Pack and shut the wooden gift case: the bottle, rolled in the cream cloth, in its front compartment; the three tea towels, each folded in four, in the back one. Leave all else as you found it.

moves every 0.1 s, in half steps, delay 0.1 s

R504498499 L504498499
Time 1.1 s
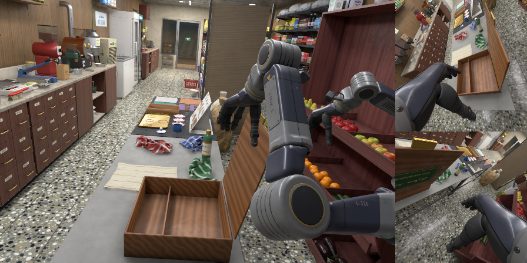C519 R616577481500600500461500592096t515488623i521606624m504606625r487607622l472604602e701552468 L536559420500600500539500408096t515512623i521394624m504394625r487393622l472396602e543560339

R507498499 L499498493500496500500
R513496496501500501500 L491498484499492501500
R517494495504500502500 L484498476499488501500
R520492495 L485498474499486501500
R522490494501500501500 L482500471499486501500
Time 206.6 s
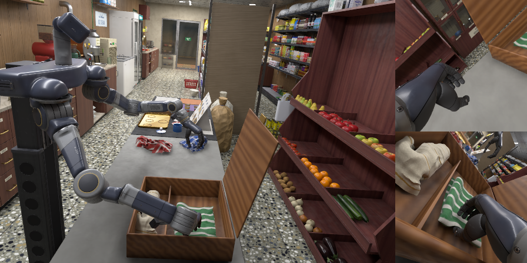C519 R507676459518596520499480598029t515525624i521568625m504568625r488569622l473571609e429616433 L508640588506599490404509525030t515476624i521430625m504430625r488431621l472429609e413608638

R496484498
R496470498499500501500e497488484
R496460498496500501500e494486481
R496452498496502501500e492488483
R494446503496504501500
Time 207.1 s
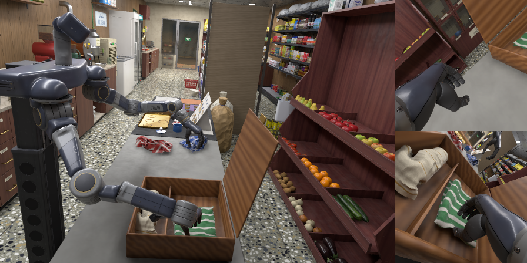C519 R507668458517597518499482598029t515525624i521568625m504568625r488569622l473571609e427614429 L508640588506599490404509525030t515476624i521430625m504430625r488431621l472429609e413608638

R490442506497506503500
R487438512498510504500
R488434516497514505500
R486434518498516507500
R485434519498516507500e490486482
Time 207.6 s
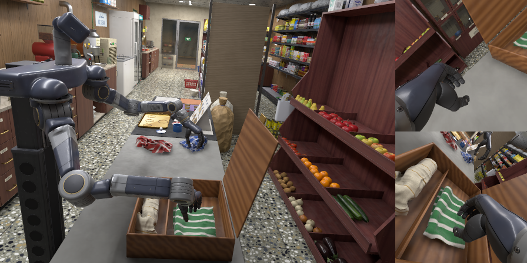C519 R504651462514598514510485598029t515525624i521568625m504568625r488569622l473571609e422613424 L508640588506599490404509525030t515476624i521430625m504430625r488431621l472429609e413608638

R485442519498518507500e490486482
R486452520501522507500e491492487
R486458520504522507500
R486462520504522507500
R488466519503522506500
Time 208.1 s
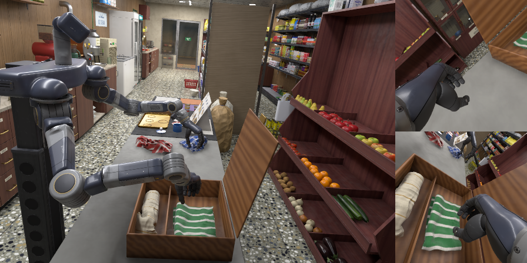C519 R501638467510599512530486594029t515525624i521568625m504568625r488569622l473571609e418611420 L508640588506599490404509525030t515476624i521430625m504430625r488431621l472429609e413608638

R488468519503520506500
R489470518503518506500
R491474514501516504500
R491478511501514504500
R492482509501510501500
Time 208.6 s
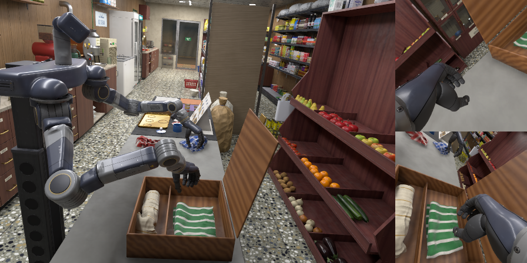C519 R498632471507599512545486588029t515525624i521568625m504568625r488569622l473571609e417611419 L508640588506599490404509525030t515476624i521430625m504430625r488431621l472429609e413608638

R494490505501506501500
R497496503
hold
hold
hold
B499506500
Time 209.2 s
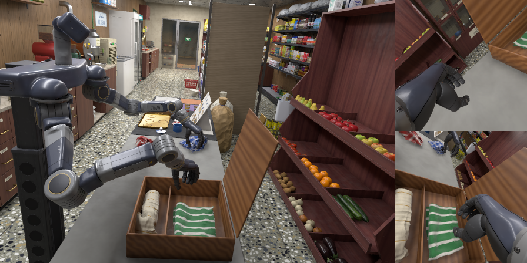C519 R498630472507599512549486586029t515525624i521568625m504568625r488569622l473571609e417611418 L508640588506599490404509525030t515476624i521430625m504430625r488431621l472429609e413608638

B497517500
B495529501
B493539501
B492548502
B490555502
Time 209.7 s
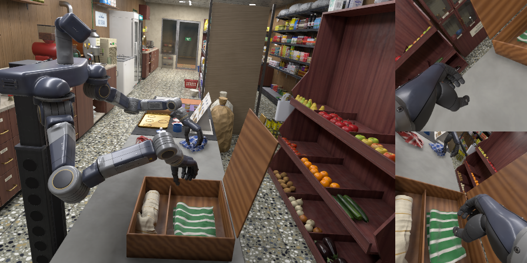C519 R495630486507599513548486586029t515525624i521568625m504568625r488569622l473571609e414611435 L505640601506599490404509525030t515476624i521430625m504430625r488431621l472429609e409608655

B489560502
B489563502
B490563502
B490561502
B490556502
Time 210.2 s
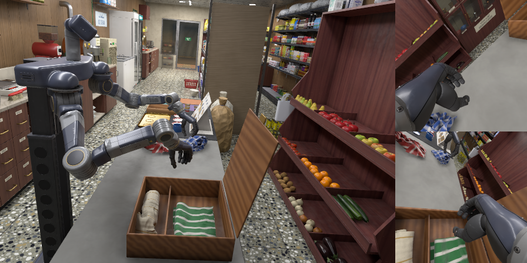C519 R490630521507599512548486587029t515525624i521568625m504568625r488569622l473571609e409611469 L499640636506599490403509524030t515476624i521430625m504430625r488431621l472429609e403608689

B491550502
B493542501
B494532501
B496521501
B498510500
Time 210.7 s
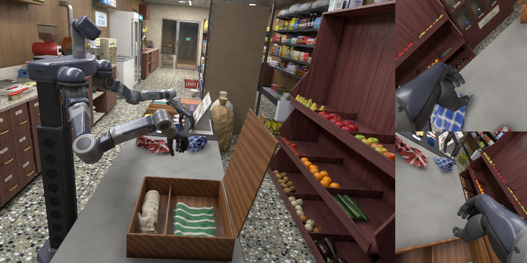C519 R486630545507599512547486587029t515525624i521568625m504568625r488569622l473571609e405611490 L494640661506599489403509524030t515476624i521430625m504430625r488431621l472429609e398608710

hold
hold
hold
hold
hold
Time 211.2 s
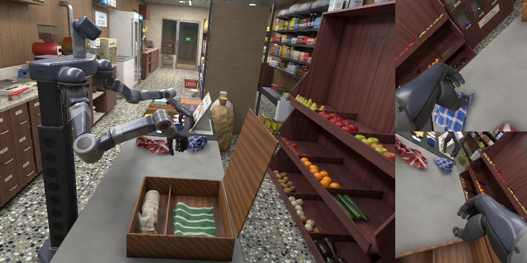C519 R485630545506599513547486587029t515525624i521568625m504568625r488569622l473571609e405611491 L494640661506599490403509524030t515476624i521430625m504430625r488431621l472429609e398608711

R497498503 L490498498500496500500t500507500i500493500m500493500r500493500l500493500
L482498492501490501500
L475498487503484500500i500495500
L473498484503482500500l500498500
L470498484504480502500
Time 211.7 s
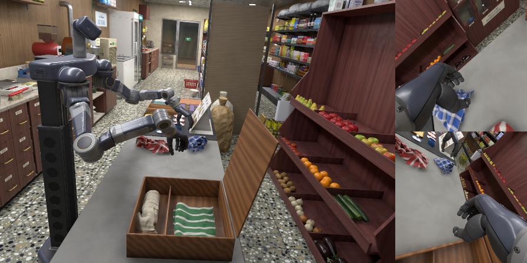C519 R485630546506599512547486587029t515525624i521568625m504568625r488569622l473571609e405611491 L490639660507599491402508515043t515482624i521424625m504424625r488424621l472422609e396610711

L465498485504478502500
L463498482504476502500
L460498479504476502500e509504492
L459498478505474503500
L459498478505472503500
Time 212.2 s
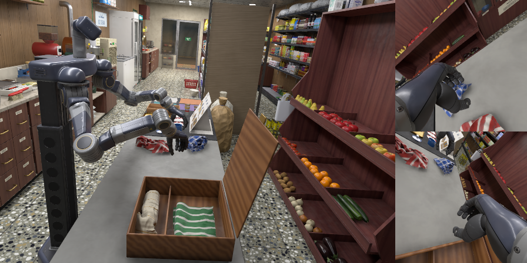C519 R485630546506599512547486587029t515525624i521568625m504568625r488569622l473571609e405611491 L481639655507600497400507494044t515483624i521424625m504424625r488424621l472421609e397612709

L457500479503472503500
L456500480503472503500
L456502483503472503500
L455506486500472503500e517510483
L455510489500474503500
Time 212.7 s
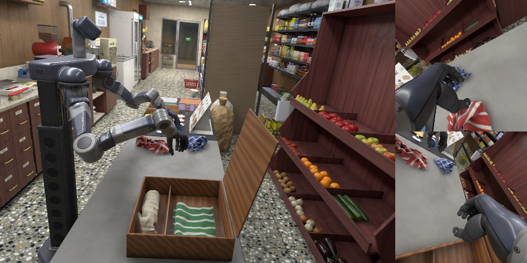C519 R485630546506599512547486587029t515525624i521568625m504568625r488569622l473571609e405611491 L469639650505600501406505467044t515483624i521424625m504424625r488424621l472421609e401616704

L457510490498474504500
L458510492498476504500
L461510492500478503500
L465508494500480503500
L469508493498482504500
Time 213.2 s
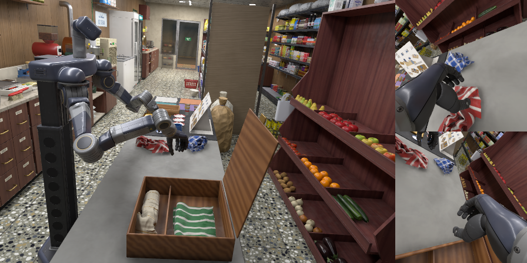C519 R485630546506599512547486587029t515525624i521568625m504568625r488569622l473571609e405611491 L458642648502600501416502446044t515483624i521424625m504424625r488424621l472421609e402621698

L475506496500484503500e508504488
L479504497499488501500e507498493
L487502498499494501500
hold
hold
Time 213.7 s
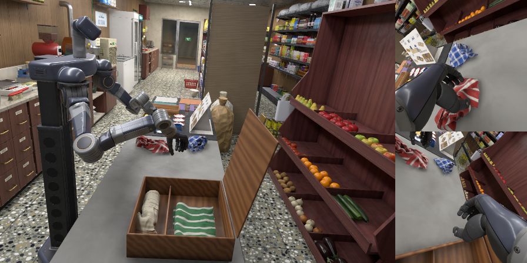C519 R485630546506599512547486587029t515525624i521568625m504568625r488569622l473571609e405611491 L453644647500600500422500438044t515483624i521424625m504424625r488424621l472421609e403622697

hold
L495510507
L495524512
L493534519500502500500
L494540524500504500500
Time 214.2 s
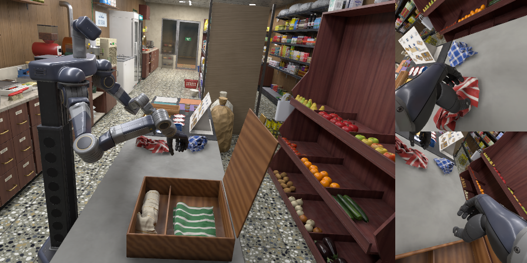C519 R485630546506599512547486587029t515525624i521568625m504568625r488569622l473571609e405611491 L453648649500600500421500438044t515483624i521424625m504424625r488424621l472421609e398623699

L493546525500504500500e455500524
L493550528501504499500
L494552529501504499500
L494554527500504500500
L493556519
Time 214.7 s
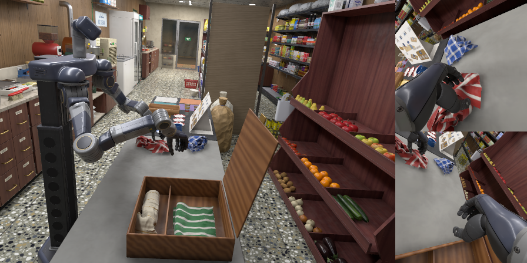C519 R485630546506599512547486587029t515525624i521568625m504568625r488569622l473571609e405611491 L451662656500600500419500441044t515483624i521424625m504424625r488424621l472421609e385623705

L494556511e477500507
L497552505
L498548504
L497540503
L497530503
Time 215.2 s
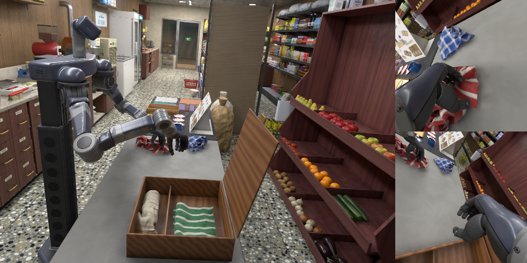C519 R485630546506599512547486587029t515525624i521568625m504568625r488569622l473571609e405611491 L451676658500600500419500441044t515483624i521424625m504424625r488424621l472421609e381624705

L499516501
hold
hold
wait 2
L497504500
L497508500
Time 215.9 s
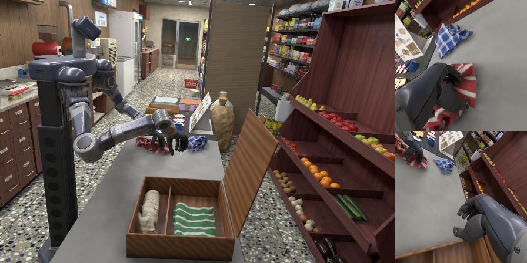C519 R485630546506599512547486587029t515525624i521568625m504568625r488569622l473571609e405611491 L451679658500600500419500441044t515483624i521424625m504424625r488424621l472421609e380624705

L500512500
L500514500
L499512499
L499510499
hold
